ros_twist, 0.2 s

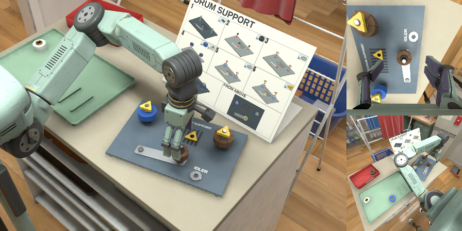R 498 -342 103, 0 0 -100, -96 -28 0, 98. Base. Camera -75 -801 980, 52 44 -73, 65 -76 0

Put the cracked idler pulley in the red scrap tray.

twist: {linear: {x: 0.000, y: 0.001, z: -0.089}, angular: {x: -0.02, y: 0.00, z: 0.00}}
gripper: {position: 0.058}
cmd_vel: {linear: {x: 0.000, y: 0.000}, angular: {z: 0.00}}
